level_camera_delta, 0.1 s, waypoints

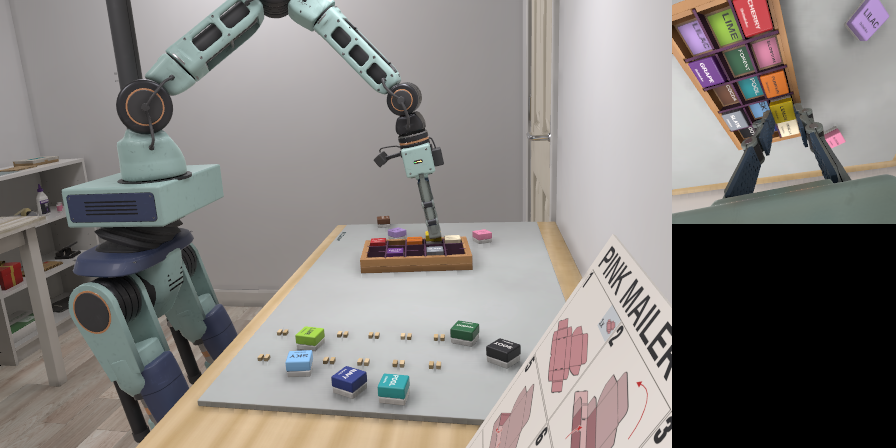R 188 326 1220, 17 98 -2, 13 0 99, 33. Base. Camera 401, -2 24 97, 100 8 0

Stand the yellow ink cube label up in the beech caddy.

R500511500499500500493 B500500500
